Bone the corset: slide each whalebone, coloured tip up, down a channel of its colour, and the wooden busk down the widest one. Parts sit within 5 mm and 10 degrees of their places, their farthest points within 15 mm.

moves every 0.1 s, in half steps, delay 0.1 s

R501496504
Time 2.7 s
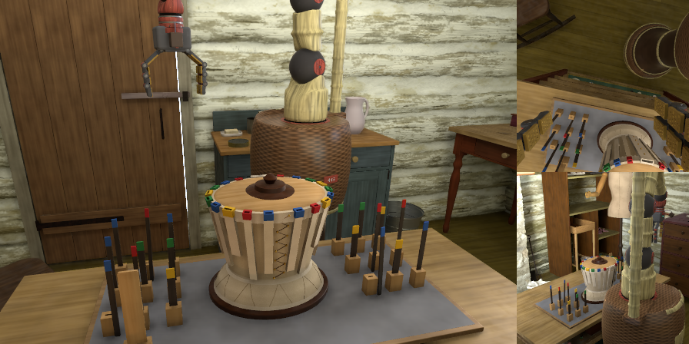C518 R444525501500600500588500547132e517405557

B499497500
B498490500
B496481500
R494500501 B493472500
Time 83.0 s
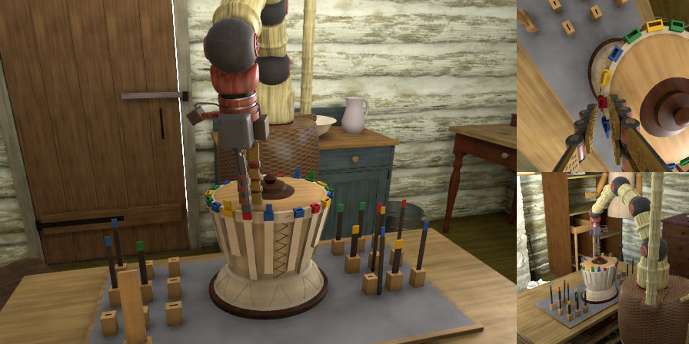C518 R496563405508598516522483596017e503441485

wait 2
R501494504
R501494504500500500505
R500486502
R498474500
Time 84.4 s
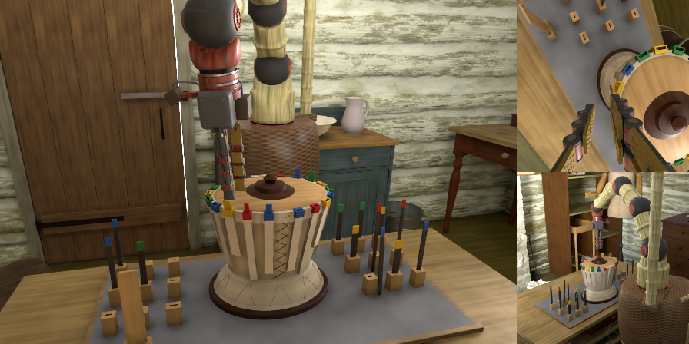C518 R487554398506599513514486598022e498442484

R409524453489476502500
R411528454489476504500
R410528456489476504500
R412528456489476504500
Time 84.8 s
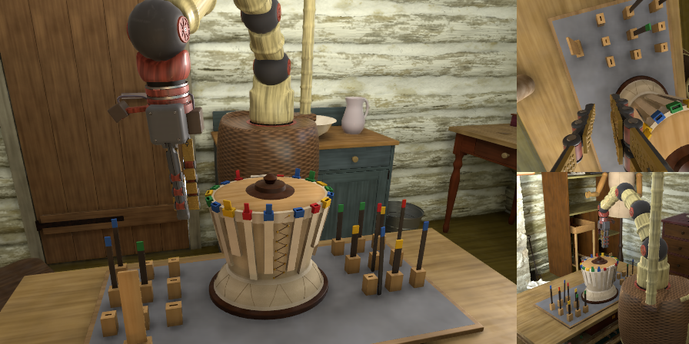C518 R465560386503600507495493600022e487455477

R416530457489478504500
R425530462489480504500
R450530475493486503500
R475526490495494503500
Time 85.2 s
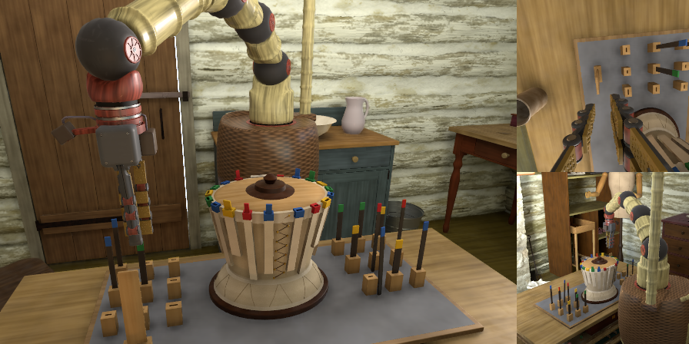C518 R448567378501600501480499598022e480467472

R496518499
hold
hold
hold
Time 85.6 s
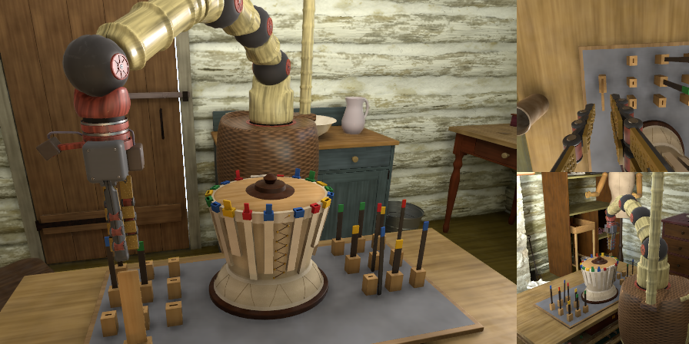C518 R446570376500600500478500598022e479469472

hold
hold
R501506504500498500494
R501516504
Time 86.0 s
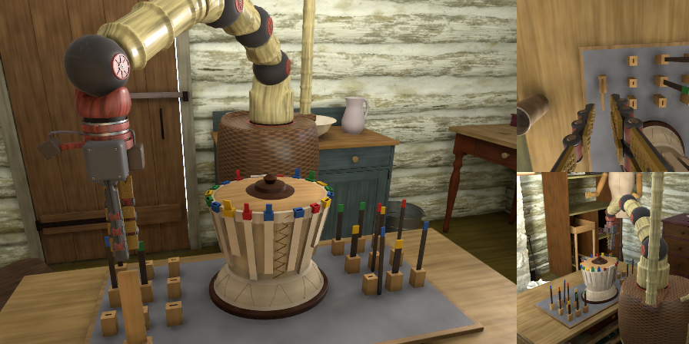C518 R446570376500600500478500598022e479469472

R503532507
R501538504
R501536504
R501526504498500500481
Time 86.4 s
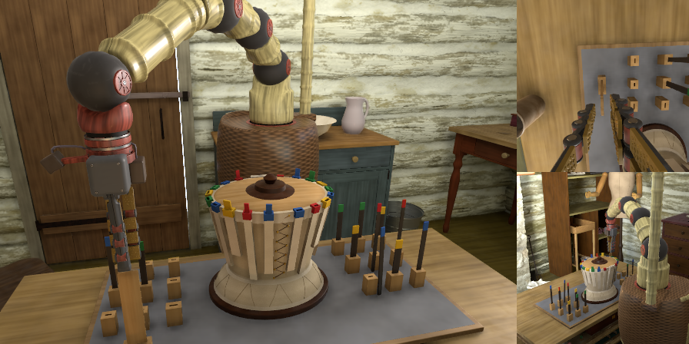C518 R446578376500600501477499597016e479474470

R501516506
hold
R501498504
hold
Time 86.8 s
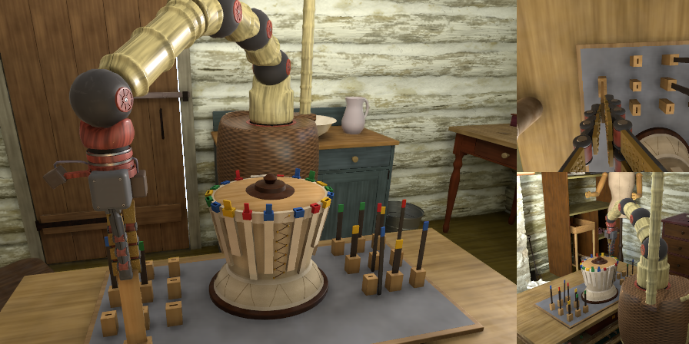C518 R446581377500600500477500597004e479474470

hold
hold
R501494504
R501490504
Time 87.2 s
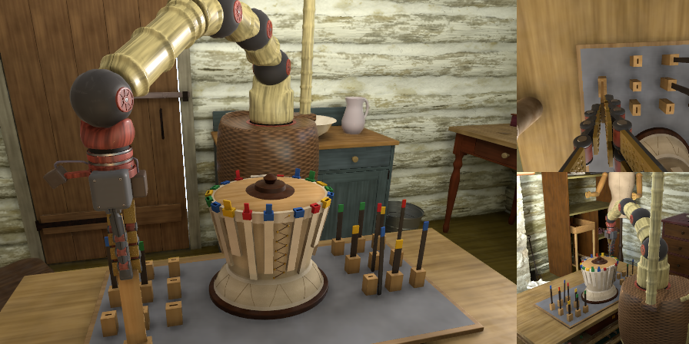C518 R446581377500600500477500597004e479474470

R502476502
R501458504
R501442504
R501430506
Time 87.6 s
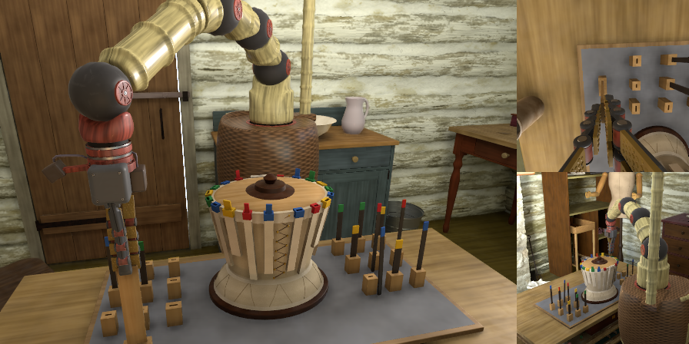C518 R446578377500600500477500597004e479472471

R506416513
R512404524
R523400545498500498500
R530402562496500497500
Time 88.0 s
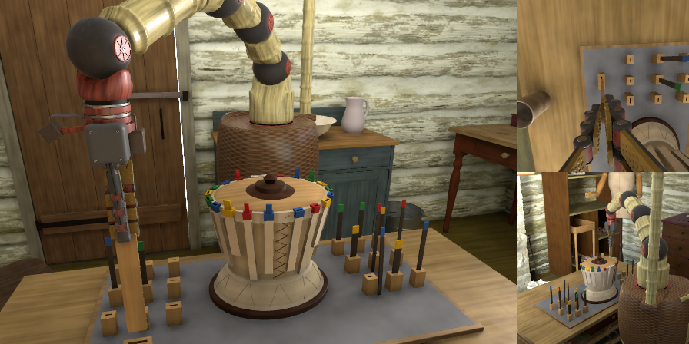C518 R447562379500600499477501597004e480461475

R532404571
R534404571498500500500
R535406567498500500500
R533408565498500498500
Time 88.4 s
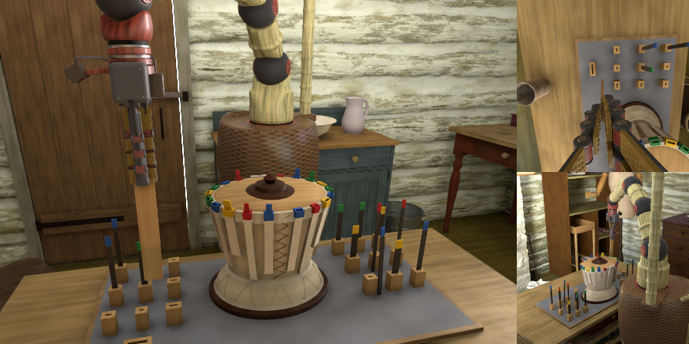C518 R453543392501600496478504597004e486439489

R533408567498500498500
R533406569498500498500
R534406573498500498500
R537414578498500498500
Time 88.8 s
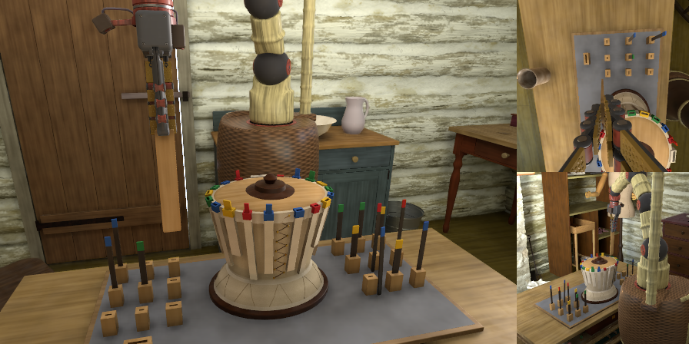C518 R460524405501600493478507597004e491423505

R544432585496500499500
R548452594496500499500
R553474603
R555488605498500498500
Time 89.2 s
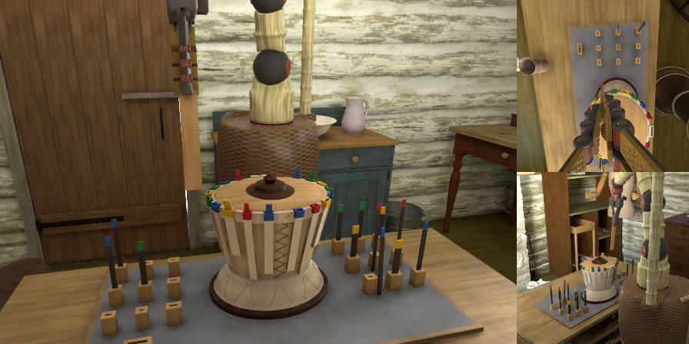C518 R469510422502599490478510597004e499410525

R555496605498500498500
R555496603498500498500
R555498605498500498500
R555498605498500498500
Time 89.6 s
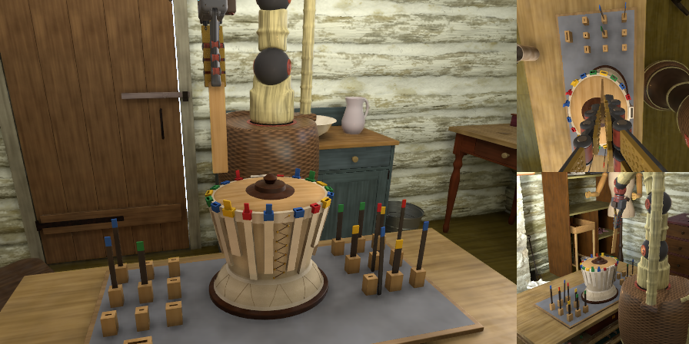C518 R482509446503599487478513597004e508402551

R556498607498500498500
R555498603498498500500
R548498594498498500500
R539498576498500498500
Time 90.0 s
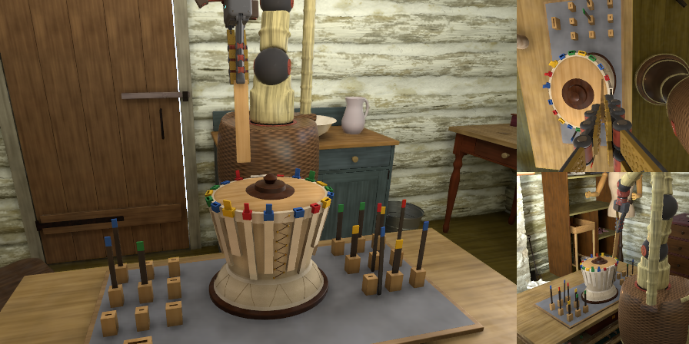C518 R492509464503599484478516596004e513401569

R526508547
R513518521
R502528502
R499532496
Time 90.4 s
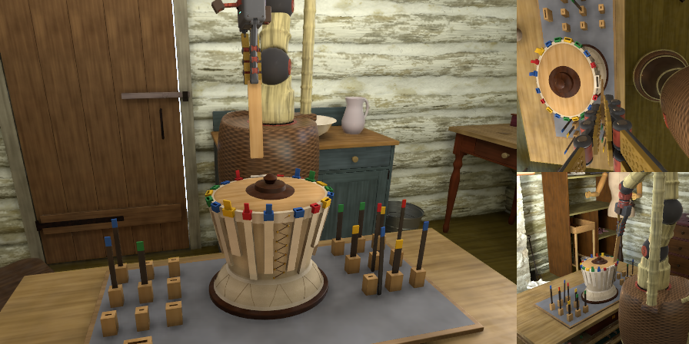C518 R498511476503599483478517596004e515401580

R496520497
R498504502
hold
hold
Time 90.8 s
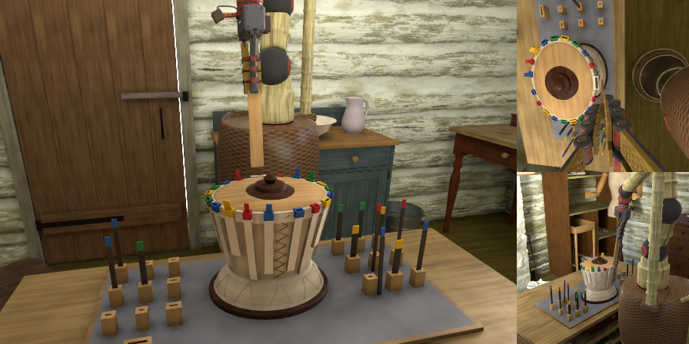C518 R498516474504599484478517596004e515401577

hold
hold
R498498500
R498498500
